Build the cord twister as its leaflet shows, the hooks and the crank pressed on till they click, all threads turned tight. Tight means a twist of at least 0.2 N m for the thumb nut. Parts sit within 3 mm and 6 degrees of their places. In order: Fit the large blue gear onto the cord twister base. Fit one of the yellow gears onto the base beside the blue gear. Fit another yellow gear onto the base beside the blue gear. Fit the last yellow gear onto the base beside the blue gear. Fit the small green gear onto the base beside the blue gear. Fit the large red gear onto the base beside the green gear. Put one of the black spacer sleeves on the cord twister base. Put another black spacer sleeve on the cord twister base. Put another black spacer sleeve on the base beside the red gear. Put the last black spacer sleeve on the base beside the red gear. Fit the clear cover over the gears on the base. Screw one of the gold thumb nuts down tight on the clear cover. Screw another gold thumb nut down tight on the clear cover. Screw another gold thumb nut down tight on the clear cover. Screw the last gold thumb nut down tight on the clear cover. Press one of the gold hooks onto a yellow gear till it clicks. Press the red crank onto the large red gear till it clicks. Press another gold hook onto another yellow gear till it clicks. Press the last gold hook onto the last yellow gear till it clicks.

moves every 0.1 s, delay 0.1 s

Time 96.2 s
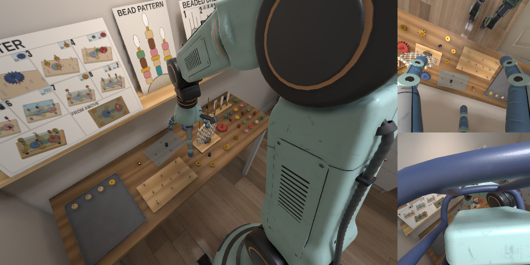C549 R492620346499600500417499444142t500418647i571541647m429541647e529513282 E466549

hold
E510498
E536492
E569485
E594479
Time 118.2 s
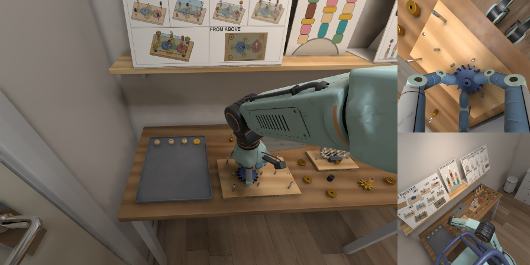C542 R547616330525596508407526475035t500477633i523514633m477513633e551516251 E497542

R555485496498500504500i497498499
R562492495498500505500
R564496495498499504500m501500500
R565498494498499504500
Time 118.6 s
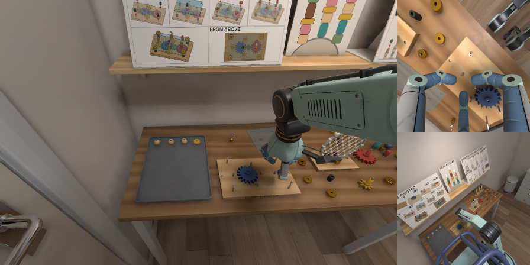C542 R568612328518598506405519474031t500477633i520512633m479512633e553515246 E497542

R566499494498500504500
R566501494498500504500
R566502494498500504500
R566503494498499504500
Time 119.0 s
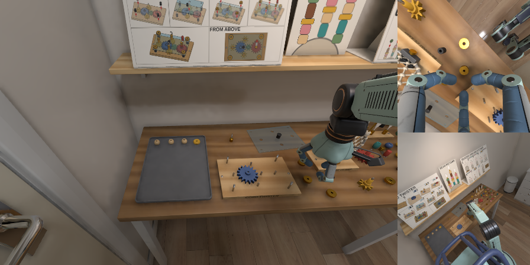C542 R596612326511599503405511472030t500477633i520512633m480512633e556516250 E497542

R565503495498499504500
R563503496499500503500
R561504495499500503500
R551504495499500503500
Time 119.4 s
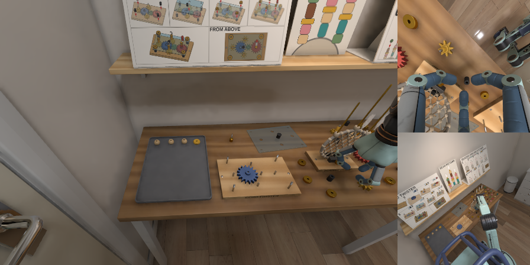C542 R624613323504600501404504471030t500477633i520512633m480512633e567521259 E497542

R540503497499500502500
R525502498499500501500
R513501500
R505500500
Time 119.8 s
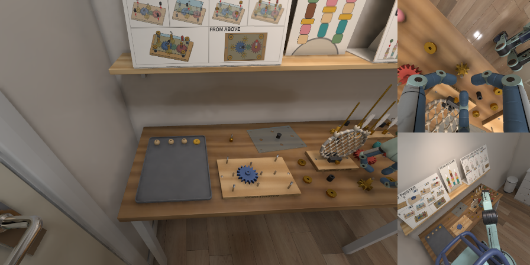C542 R639614322500600500404500471030t500477633i520512633m480512633e579527265 E497542

R502501500
hold
R500500500
hold
hold
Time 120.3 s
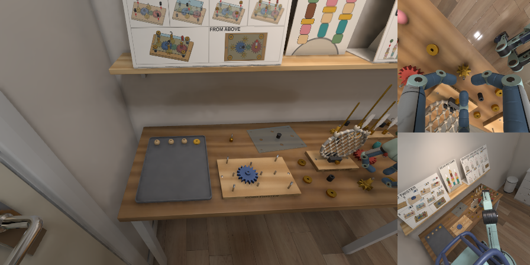C542 R640614322500600500404500471030t500477633i520512633m480512633e579527265 E497542

hold
R498507502
R497514503
R497518503
R498519502
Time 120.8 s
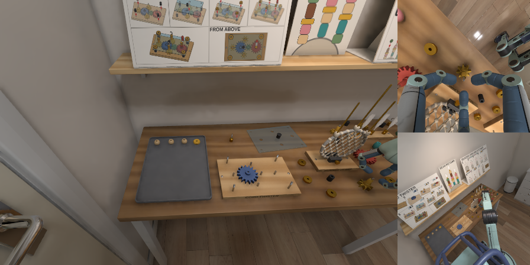C542 R639617323500600500404500471030t500477633i520512633m480512633e579528266 E497542

R498518501
R499516500
R500509500
R500503500
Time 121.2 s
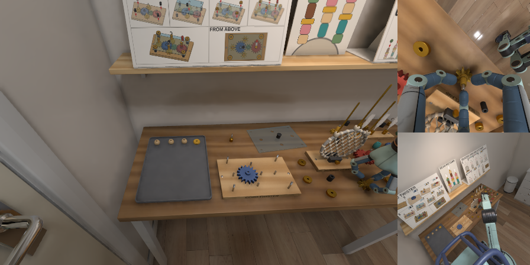C542 R638625323500600500404500471030t500477633i520512633m480512633e581529268 E497542

hold
hold
Rt500505500i496497500m504497500
hold
Ri496497500m505497500
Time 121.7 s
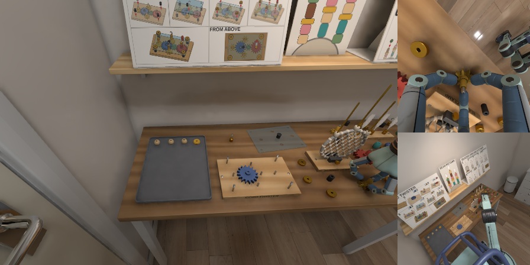C542 R638626323500600500404500471026t500480633i518511633m482511633e581529268 E497542

Rt500504500i496498500m505497500
Rt500504500i496498500m505497500
Rt500504500i496498500m505497500
Rt500504500i496498500m505497500
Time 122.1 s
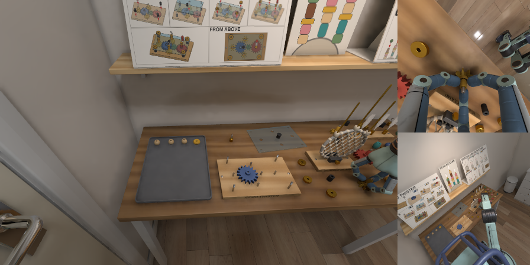C542 R638626323500600500404500471013t500485633i513507633m488507633e581529268 E497542

Rt500505500i496498500m505497500
Rt500503500i498499500m505497500
Rt500502498i497498498m503498497
Rt500504496i494496495m506497494
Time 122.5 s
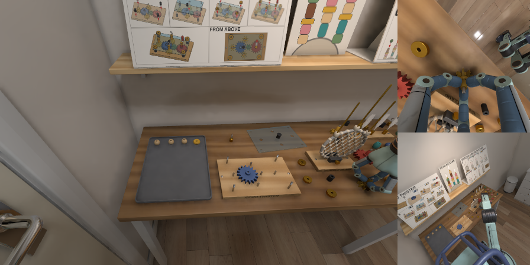C542 R639625323500600500404500471008t500487634i511507634m491505634e581529268 E497542

Rt500506495i491495493m508495492
R500496500m508496494
R500487500i492496495m507496495
R491481501500499500500
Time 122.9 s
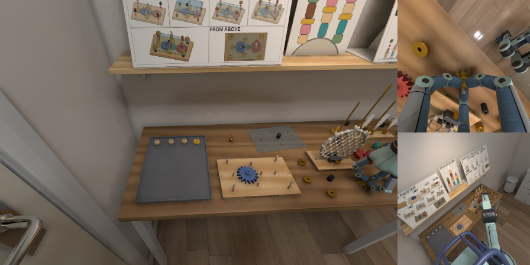C542 R638624323500600500404500471007t500488632i511506632m491505632e580529268 E497542

R475478503500497500500
R459480505500496500500
R447484507500495501500
R441488508500494501500
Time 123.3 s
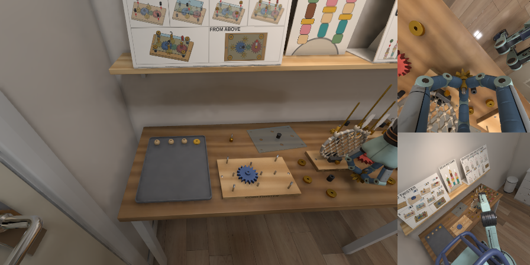C542 R626616325501600500406501467007t500488632i511506632m491505632e573525264 E497542

R439490509500493500500
R439492510500493501500
R440494510500493501500
R441495511500493501500
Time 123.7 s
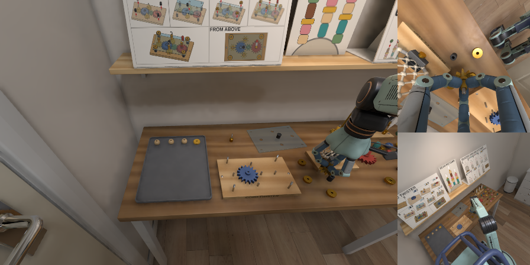C542 R599612329501600501409501458007t500488632i511506632m491505632e562519257 E497542

R440496513500493501500
R439497515500493501500
R439499515500493501500
R440501516500493501500
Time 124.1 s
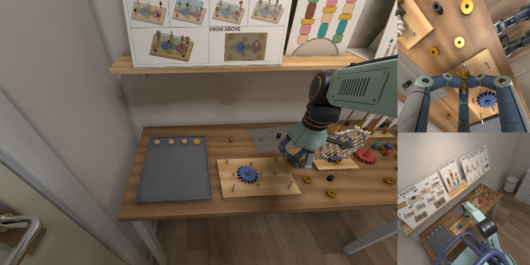C542 R570610335501600501415501447007t500488632i511506632m491505632e555518255 E497542

R444504516499493501500
R453507514500495501500
R466510510500496501500
R481511506
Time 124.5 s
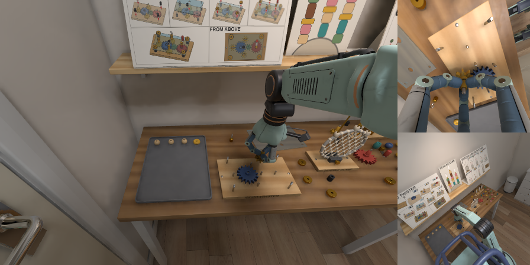C542 R551612340501600500419501441007t500488632i511506632m491505632e553519258 E497542

R492508503
R498505501
R500502500501500501500
hold
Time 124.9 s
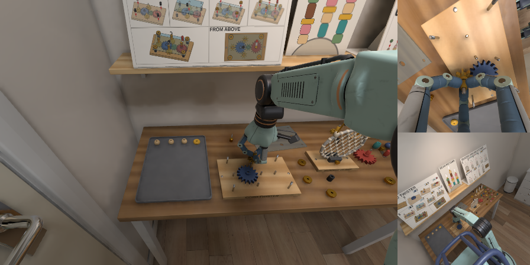C542 R548615341500600500420500440007t500488632i511506632m491505632e552521261 E497542

hold
hold
R499505500500504501500
R499509500500508501500
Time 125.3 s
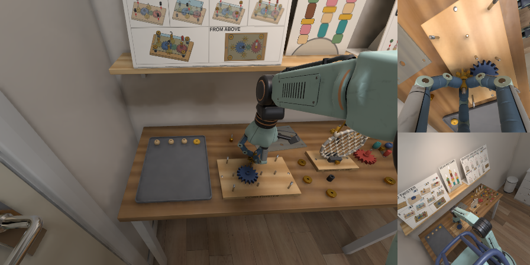C542 R548615341500600500420500441007t500488632i511506632m491505632e552521261 E497542

R499509500500506501500
R499508500
R500509500
R500510500
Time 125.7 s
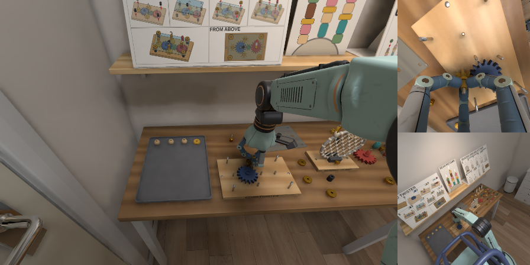C542 R547620341499600500416499446007t500488632i511506632m491505632e552521262 E497542

R500509500
R500506500
R500503500
hold
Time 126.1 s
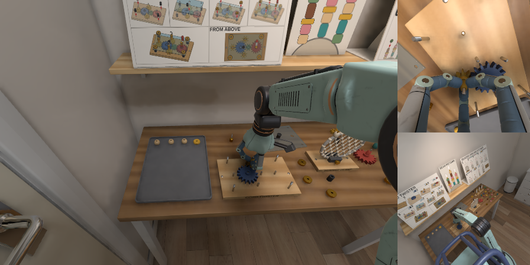C542 R547622341499600500416499446007t500488632i510506632m491505632e552522263 E497542

R501502500
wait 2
Rt500502499i496497498m504498498
Rt500500501i499500500m501500500
R500501500t500498500i502501500m498501500
Rt500496500i504502500m496502500
Rt500490500i509505500m490506500
Rt500488500i509505500m489506500
Rt500493500i505503500
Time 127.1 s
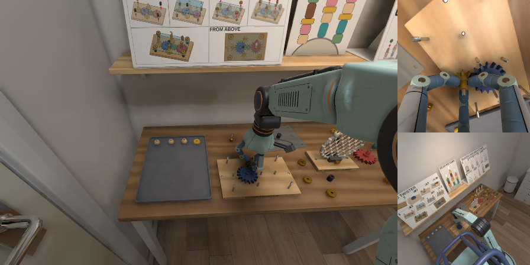C542 R547622341499600500416499446021t500481632i516510632m485509632e552522263 E497542

Rt500498500m497501500
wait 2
Rt500501500
hold
R500496500
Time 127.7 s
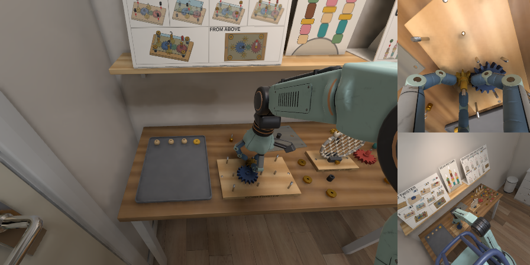C542 R547622341499600500416499446030t500477632i520512632m480511632e552522263 E497542

R500489500
R500479500
R500470500
R499469493503500500500
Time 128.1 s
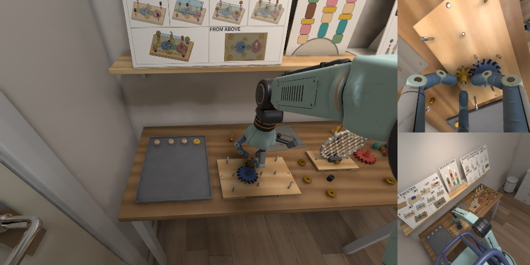C542 R547616341499600500416499446030t500478632i520512632m480511632e552521261 E497542

R497476480507500500500
R495487470509500500500
R495499468509500500500
R496506473508500500500
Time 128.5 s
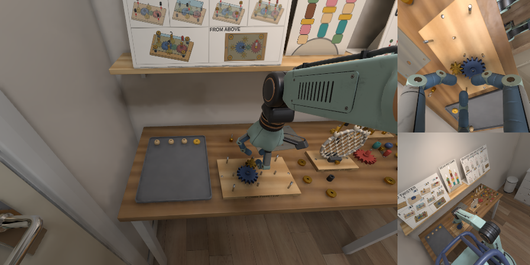C542 R546607333499599511416505447030t500478632i520512632m480511632e552515247 E497542

R497506480506500501500
R498503489503500501500
R499501496501500500500
hold
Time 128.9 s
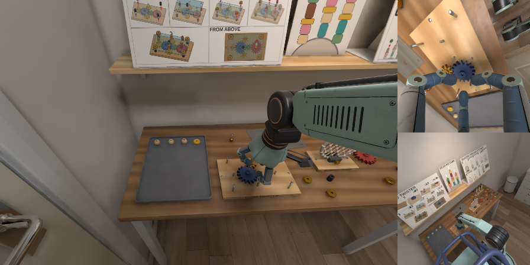C542 R545609325498598519416509447030t500478632i520512632m480511632e553512235 E497542

hold
hold
B500498500
B500495500
B500491500
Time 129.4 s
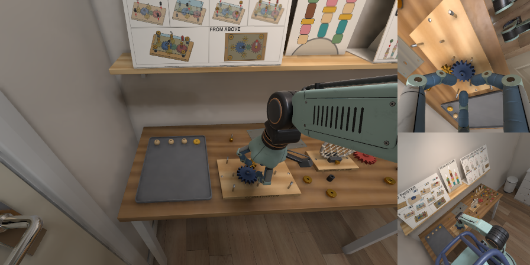C542 R545609325498598519416509447030t500478632i520512632m480511632e554512235 E497542

B500487500
B499483500
B499480500
B499477500
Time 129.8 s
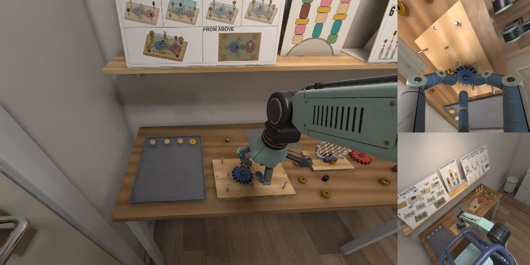C542 R545609325498598519416509447030t500478632i520512632m480511632e554512235 E497542

B499474499
B499471499
B499468500
B500467500
